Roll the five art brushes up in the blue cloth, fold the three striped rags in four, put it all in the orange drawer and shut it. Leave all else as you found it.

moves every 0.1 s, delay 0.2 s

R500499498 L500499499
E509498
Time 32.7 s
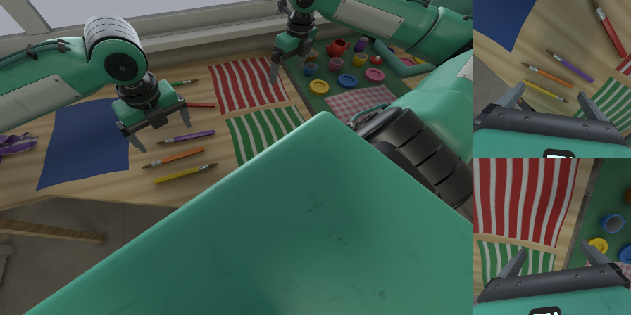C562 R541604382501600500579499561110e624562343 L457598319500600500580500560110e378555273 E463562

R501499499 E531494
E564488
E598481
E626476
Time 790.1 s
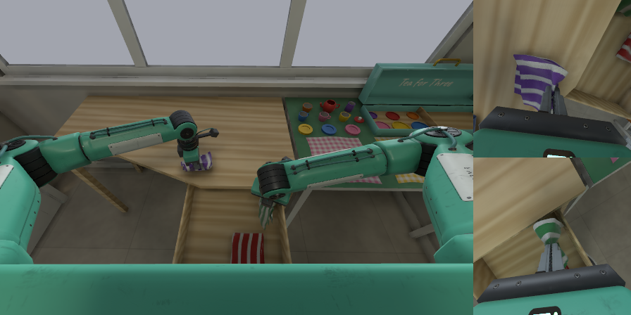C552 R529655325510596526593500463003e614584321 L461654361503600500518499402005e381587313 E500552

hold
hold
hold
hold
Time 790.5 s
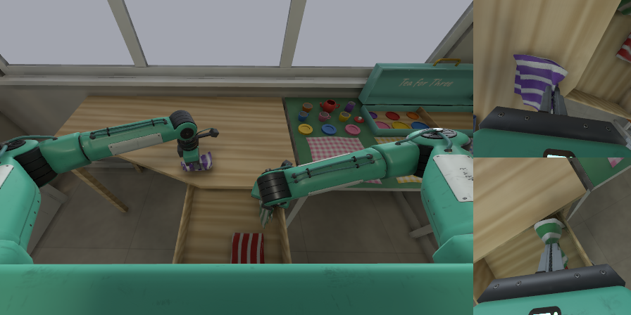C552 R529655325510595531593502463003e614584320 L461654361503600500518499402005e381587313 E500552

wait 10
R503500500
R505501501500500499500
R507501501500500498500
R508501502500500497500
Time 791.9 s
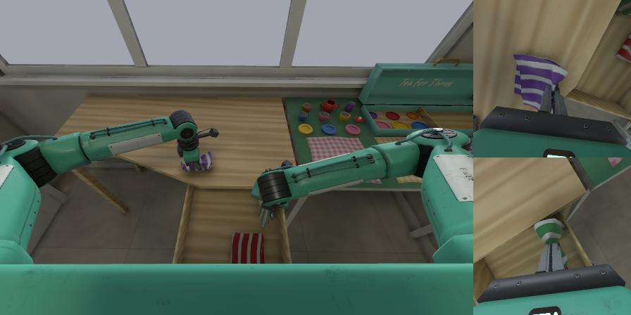C552 R530656325510595531593502463003e614584320 L461654361503600500518499402005e381587313 E500552

R508501502500500497500e501496501
R507502502500500497500e500495502
R505502501500500497500
R503502501500500497500
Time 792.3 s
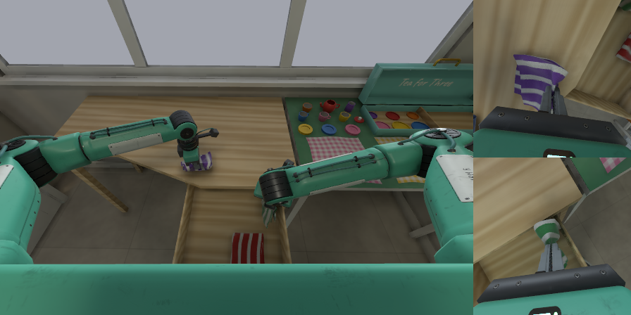C552 R533657326514594531593498463003e615583320 L461654361503600500518499402005e381587313 E500552

R500503500500500497500
R498503499501500497500
R495503499501500497500
R492504499500500497500
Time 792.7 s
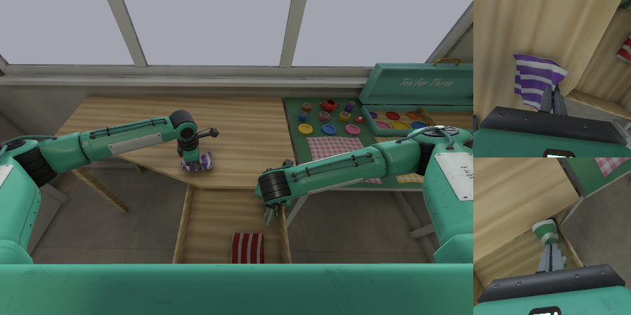C552 R534658327518594530593495464003e612584321 L461654361503600500518499402005e381587313 E500552

R490504499500500497500
R490504499500500497500
R490504499500500497500
R491504499500500497500
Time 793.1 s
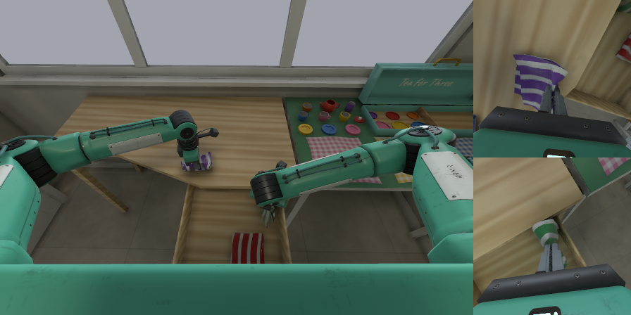C552 R530660327522593531593491464003e606586324 L461654361503600500518499402005e381587313 E500552

R491504499
R492504500501500498500
R492504500501500498500
R491505499500500498500
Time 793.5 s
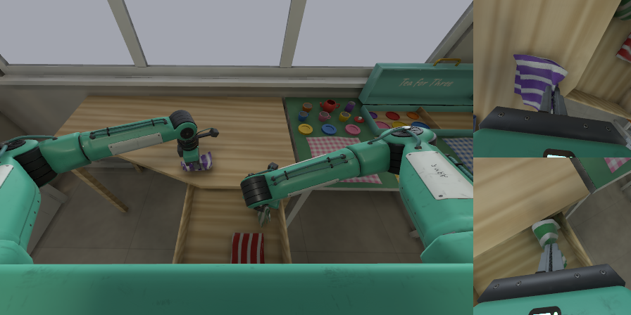C552 R527662327525592531592487464003e600588326 L461654361503600500518499402005e381587313 E500552

R491505499
R491504499500500499500e486502504
R492503499500500498500
R493503500
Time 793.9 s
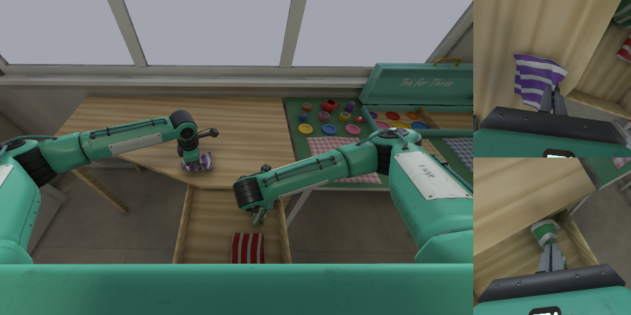C552 R522664327527591531592485463003e595590327 L461654361503600500518499402005e381587313 E500552

R496502499
R498501499
hold
R500500499
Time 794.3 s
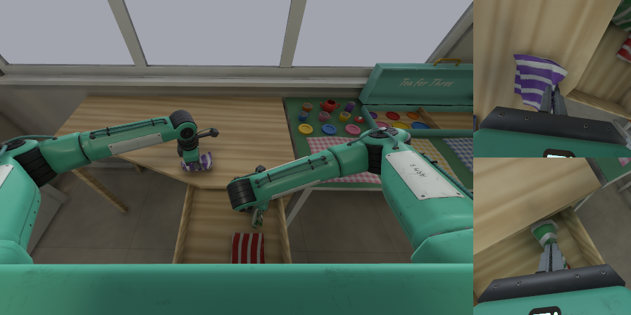C552 R520665327529591531592483464003e592591328 L461654361503600500518499402005e381587313 E500552

hold
hold
hold
hold
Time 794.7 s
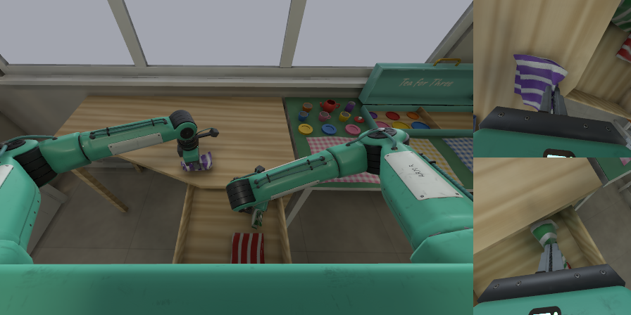C552 R520666327529591531592483464003e592591328 L461654361503600500518499402005e381587313 E500552

hold
hold
R501500499
R501502500500500499500
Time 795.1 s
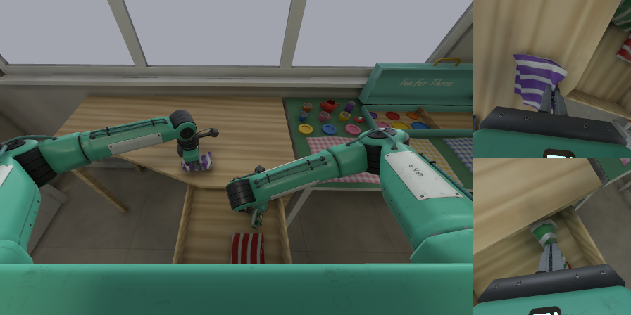C552 R520666327529591531592483464003e592591328 L461654361503600500518499402005e381587313 E500552

R501504499
R501505499
R501506499
R501507500
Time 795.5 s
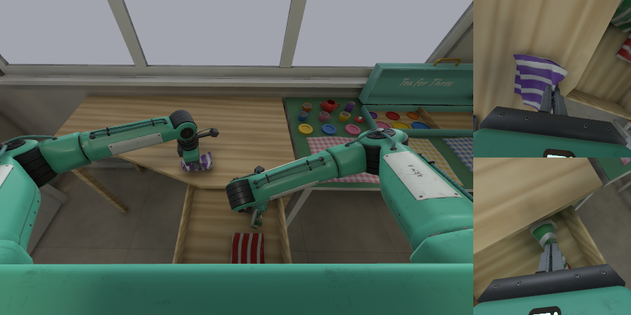C552 R520667327530591530591482464003e591592328 L461654361503600500518499402005e381587313 E500552

R501507499501500500500
R502507499
R502507499500500499500
R501507500
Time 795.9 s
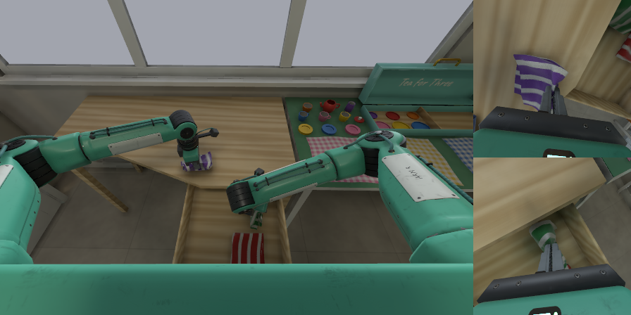C552 R521670327530590531591483463003e591594327 L461654361503600500518499402005e381587313 E500552

R500505499
R501504499
R501503499
R501502500
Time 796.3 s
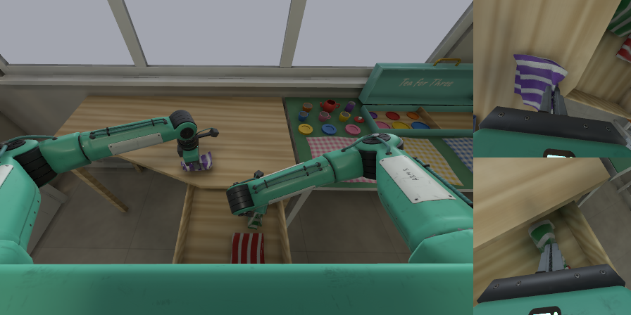C552 R521673327531590531591482463003e591595327 L461654361503600500518499402005e381587313 E500552

hold
hold
hold
hold
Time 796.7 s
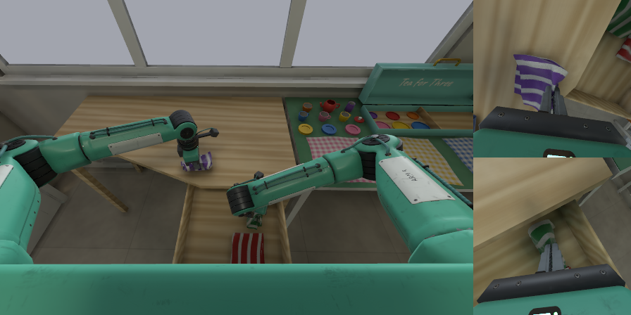C552 R521674327530590531591482463003e591595326 L461654361503600500518499402005e381587313 E500552

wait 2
R499499499500500499500
R497500499500500498500
R495500499500500498500
R495500499500500498500e489499503
R495499499501500498500
R495499500501500497500
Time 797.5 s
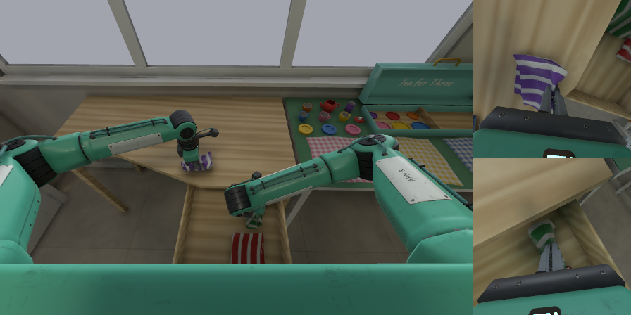C552 R520674327533589531591479464003e588596327 L461654361503600500518499402005e381587313 E500552

R495500499500500497500
R495500499
R495500500500500498500
R495500500500500498500
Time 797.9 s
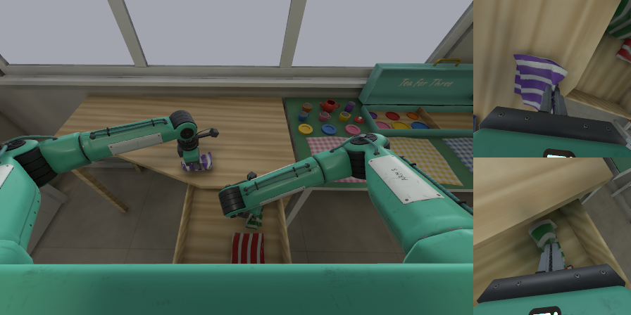C552 R517674327536588531590476463003e583596328 L461654361503600500518499402005e381587313 E500552

R495501499500500497500
R495501499
R496502500500500498500
R496501500500500498500
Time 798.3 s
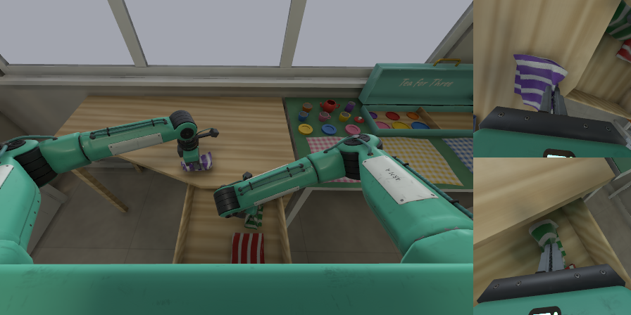C552 R515675327539587531589473464003e579598328 L461654361503600500518499402005e381587313 E500552

R496502499500500497500
R496502499
R496503500501500498500
R497502501501500498500
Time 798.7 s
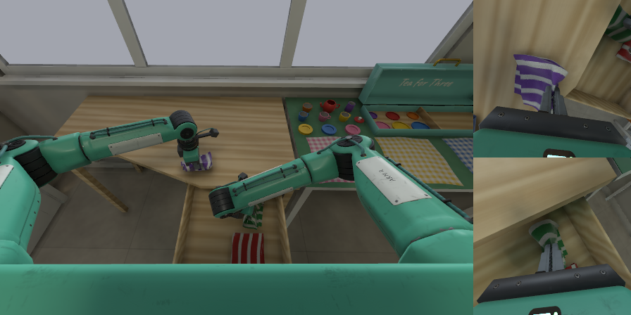C552 R513676327542585531588469464003e576599328 L461654361503600500518499402005e381587313 E500552

R496503500500500498500
R497503499500500498500
R497503499500500498500
R497503500500500498500
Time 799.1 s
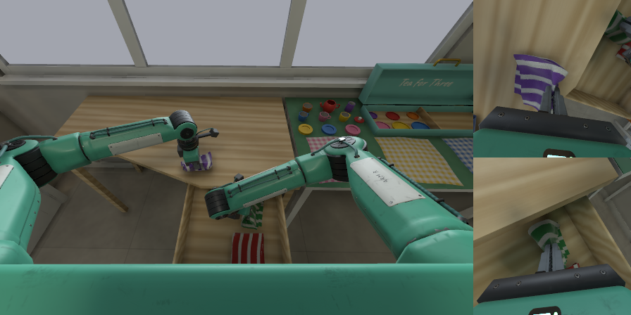C552 R511678327545584531587467463003e572600328 L461654361503600500518499402005e381587313 E500552

R496503500500500498500
R497503500500500498500
R497503499500500498500
R497503500501500498500e490500501
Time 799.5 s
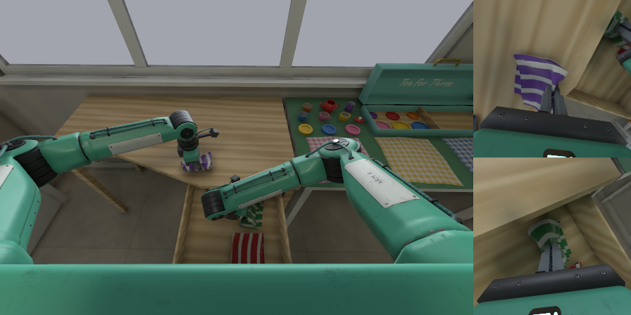C552 R510679327548582531586464463003e569601328 L461654361503600500518499402005e381587313 E500552

R497503500501500498500
R497503500500500498500
R497504499500500498500
R497504499500500498500
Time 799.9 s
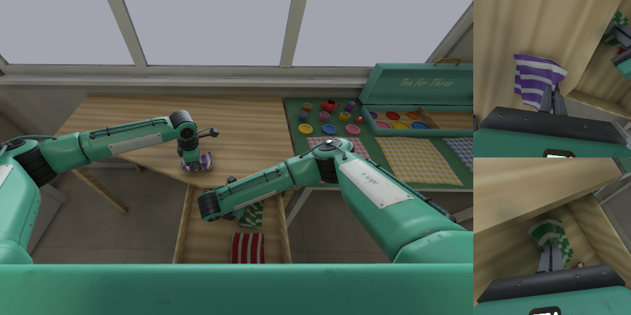C552 R508681328550581531585462463003e565601328 L461654361503600500518499402005e381587313 E500552

R497503500500500498500
R498503500500500498500
R498503500500500498500
R498504500500500498500
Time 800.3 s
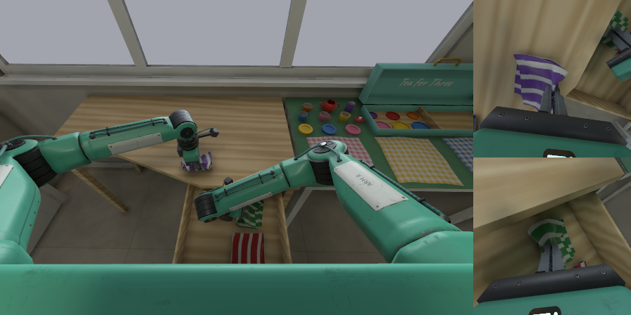C552 R507682328552579531584459463003e562603327 L461654361503600500518499402005e381587313 E500552

R498504500500500498500
R498504499
R498504499500500498500
R499504500
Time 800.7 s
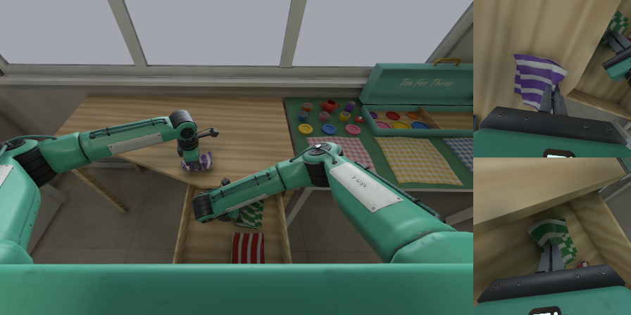C552 R506685328555578531582457463003e559604326 L461654361503600500518499402005e381587313 E500552

R499504500500500498500
R499504500501500498500
R498504499501500498500
R499503500
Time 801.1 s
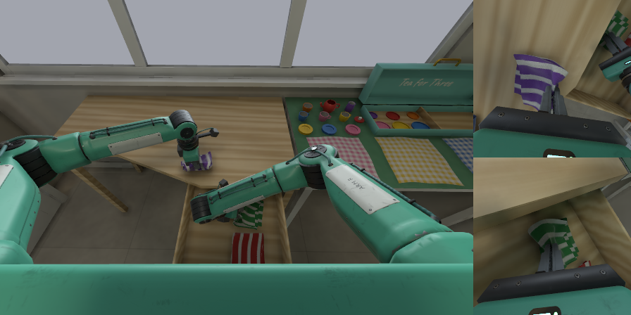C552 R505686328557576531581454463003e557605325 L461654361503600500518499402005e381587313 E500552

R500502500500500499500
R500501499
hold
hold
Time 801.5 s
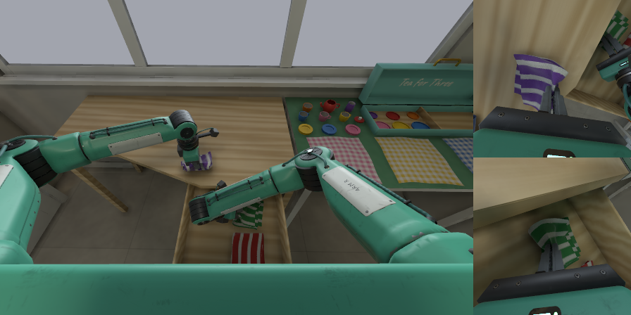C552 R504688328558575531580453463003e555606325 L461654361503600500518499402005e381587313 E500552

hold
hold
hold
R502499500
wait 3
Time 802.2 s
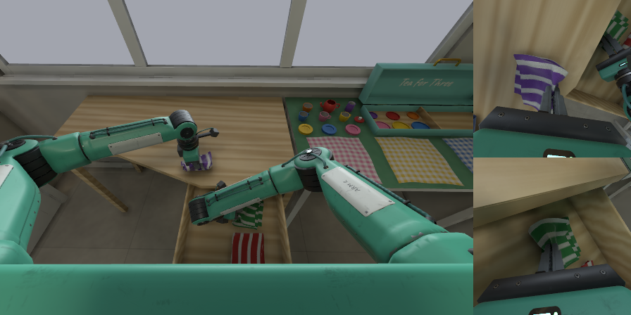C552 R505688328559575531580453463003e555606325 L462654361503600500518499402005e381587313 E500552

R501500499500500500505
hold
R501499499500500500506
hold
R500499500500500500505
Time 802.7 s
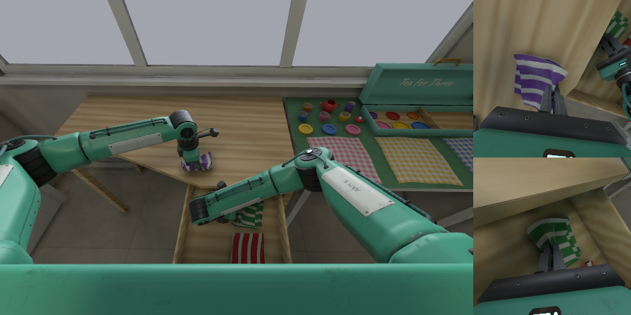C552 R505688328559575531580453463011e555606325 L462654361503600500518499402005e381587313 E500552

hold
R501499499500500500506
hold
R500499499
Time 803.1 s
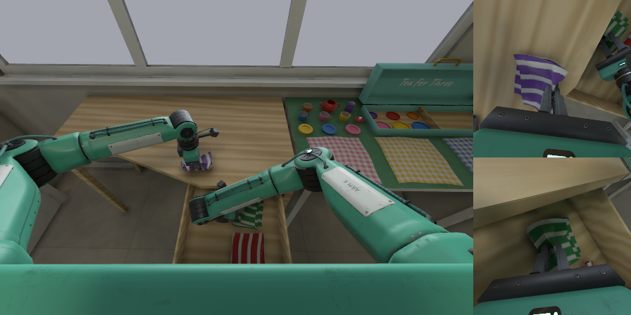C552 R505688328559575531580453463022e555606325 L462654361503600500518499402005e381587313 E500552

R498497498
R496494497
R495492496
R494490496500500501500e494491504
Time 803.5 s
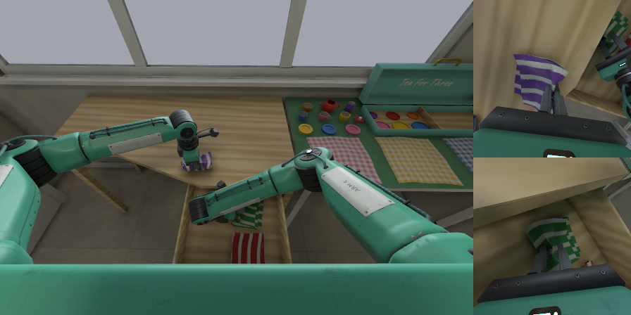C552 R504687328559575531580452463022e555606325 L461654361503600500518499402005e381587313 E500552

R493488495500500502500e492484507
R492486495500500504500e493482508
R491484494500500505500e497483508
R491483495500500506500e498481509
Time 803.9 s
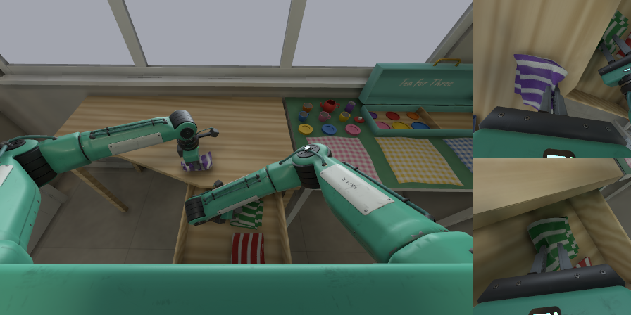C552 R501684326557576531581454464022e552601327 L461654361503600500518499402005e381587313 E500552

R491483494500500507500e498480509
R493485495500500506500
R495489496500500505500
R497493497
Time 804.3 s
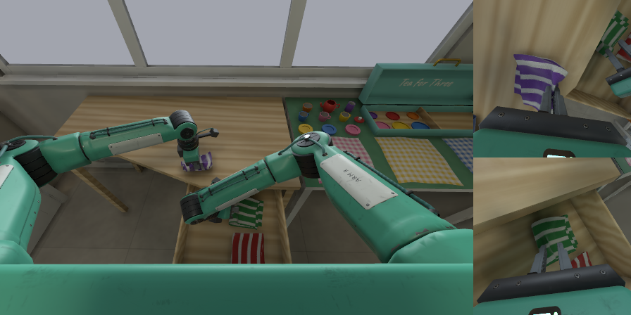C552 R497676324549581531585462464022e552594330 L462654361503600500518499402005e381587313 E500552

hold
hold
hold
R503494498498499502500 L501497499
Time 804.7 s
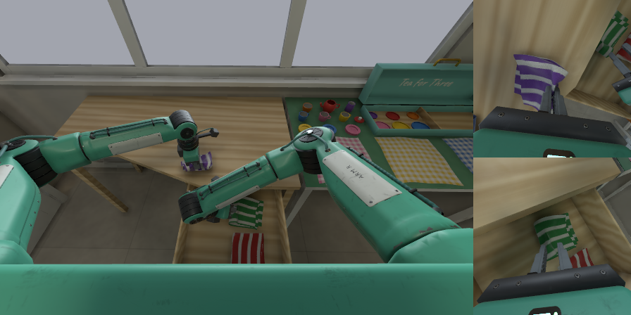C552 R496674323548582531586464464022e552594330 L462654361503600500518499402005e381587313 E500552

R506488496495497503500 L501496499
R509482495492495505500 L501494499
R510480493490493505500 L501493498
R511478493489492506500 L501491498
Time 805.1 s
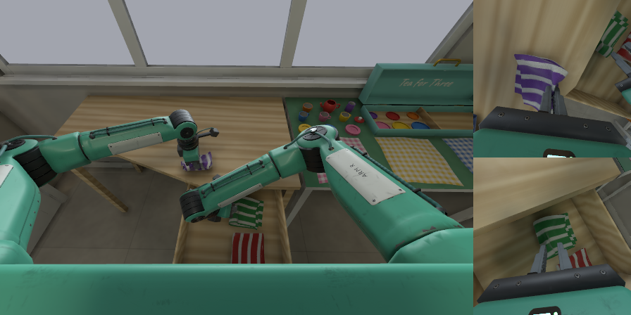C552 R497671323544585529588465468022e558591332 L462653361503600500518499402005e381587313 E500552

R512478493489491506500e530481506 L501491498
R513481493491491506500 L501491498
R512484494492490506500 L501490498
R512488494494490505500 L501489498
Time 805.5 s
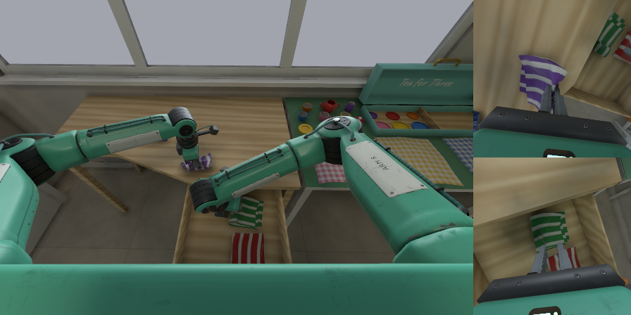C552 R502662320532593520594470486022e570584334 L462650360503600500518500402005e380586313 E500552

R512491495496490505500 L501489498
R512493495497489505500 L501490497
R513493496497489505500 L502490497
R513494496497488505500 L502490497
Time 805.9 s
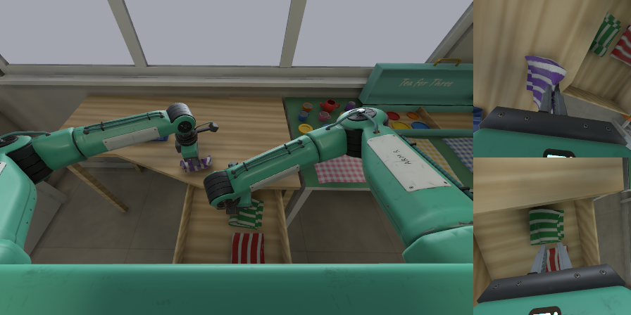C552 R506658318523596517597476500022e580580334 L462646360503600500518499402005e380584313 E500552

R514494496498487505500 L501489498
R514494495498486505500 L501488497
R513495496498486506500 L501487496
R513496496498486506500 L502487495
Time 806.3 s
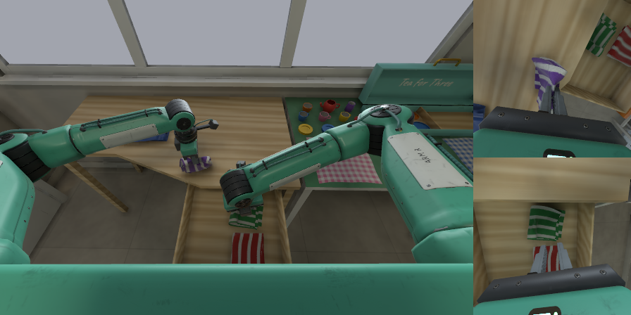C552 R511655317513598517597484519022e592577332 L462642359503600500518499402005e379582314 E500552

R513496496499486505500 L502486495
R513496496499486505500e526488491 L502487495e499492502
R513496497499486505500 L502488495
R513496497499485504500 L502489494
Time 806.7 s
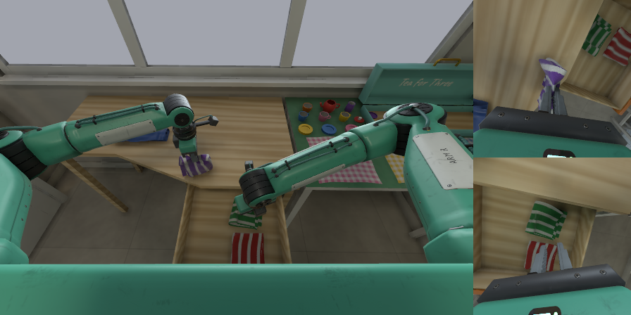C552 R517654316501599517592492538022e603573329 L462637358503600500518500402005e379580314 E500552

R513497497498485503500 L502490493
R511496497499486503500 L502493493
R511497497499486503500 L502495493
R511498497499486502500 L502497492
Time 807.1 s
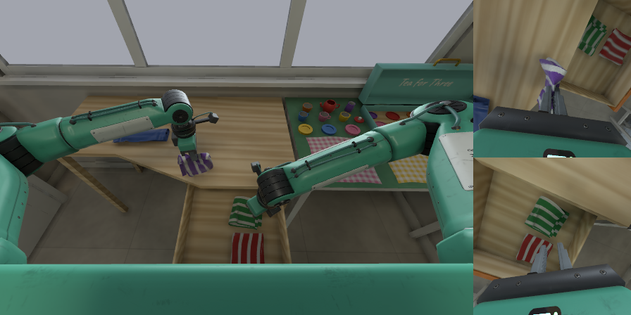C552 R522653315492599515582498557022e613569324 L463633355503600500518500402005e378578314 E500552

R511498498499486502500 L503499490
R510497498499485502500 L503500487
R510497497499484501500 L504500485
R511497497500483501500e512486492 L504499484499500499500
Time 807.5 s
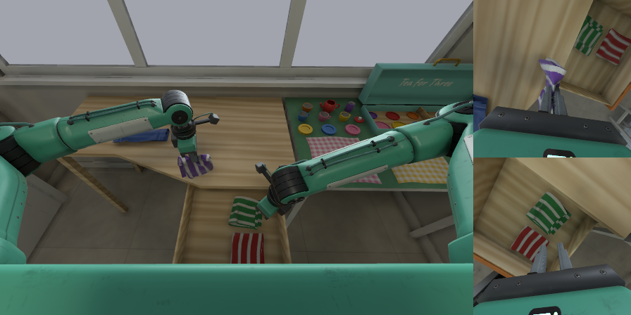C552 R527652314485598511567502575022e621565320 L464632351503600500518500402005e378579314 E500552

R511497497500482501500 L504500482
R511498497500482501500 L504500481498501500500
R511498497500483500503 L504501479498501500500
R511498498499483500500 L505500478
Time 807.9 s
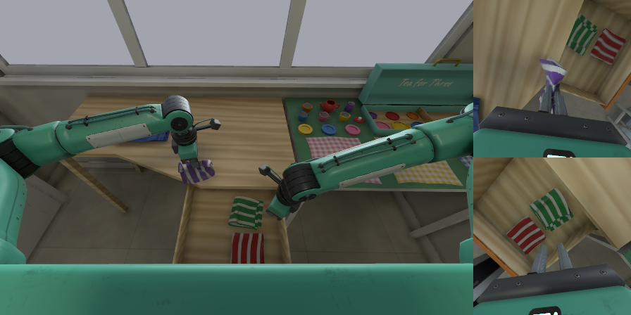C552 R530651313482598507549503587022e626560316 L466633346504600499518499402005e377580313 E500552

R509497498499483501500 L504501478499500500500
R509498498500484501500 L504501477498501500500
R508498498500485500500 L504501477
R508498498500487500500 L504500478498501499500
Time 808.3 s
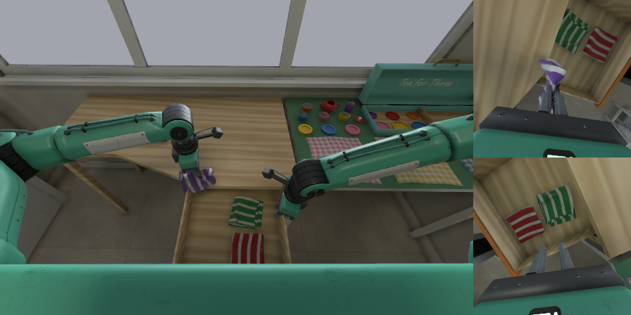C552 R535650313479598502526504597025e630556313 L468634337504600497517496401005e377581312 E500552

R506498498500488500500 L504501479498501499500
R505499498500490500500e508502494 L503501479498501500500
R504499498500492500500e507507494 L503501479e501501501
R504499498499495500500e505505495 L503502480498501500500
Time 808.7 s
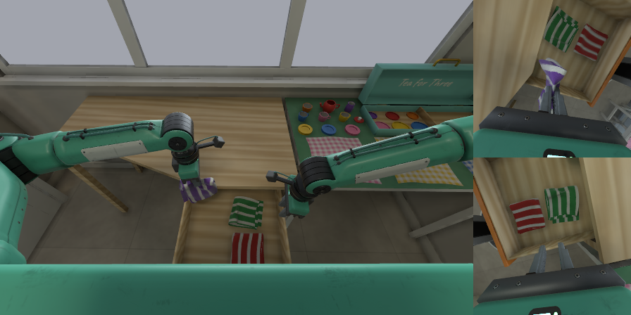C552 R537650312479598498507503600025e632555311 L469634328505600494515494401005e377583312 E500552

R502499499500496500500 L503502481
L502505480498500499500
L502506479498500499500
R500499499 L502507477498501500500
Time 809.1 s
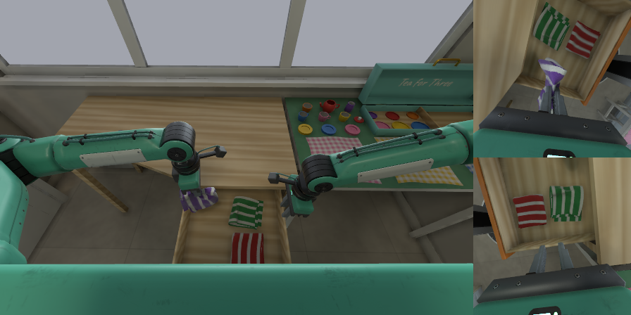C552 R539650312479598496499504600025e634556310 L471636319505600492514491401005e376584311 E500552

L503508477498501500500
L503508477
L502509477498500499500
L502510477498501500500
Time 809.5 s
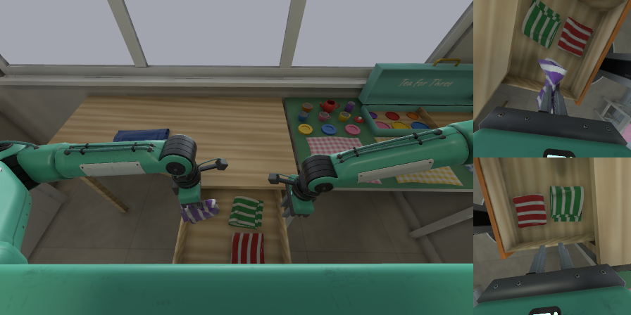C552 R539650312479598496499504600025e634556310 L472639311505599490513489401005e377588310 E500552

L502510478498501500500
L502510478498501500500
L502510479498500499500
L502510480498500500500
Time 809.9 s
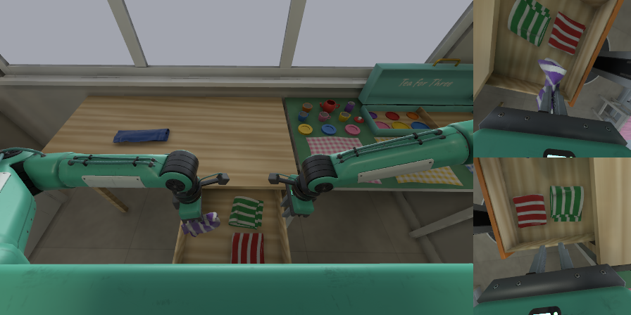C552 R539650312479598496499504600025e634556310 L473643302505599487512486402005e378592309 E500552

L502509481498501500500
L502508484
L501508485
L501506487499500500500
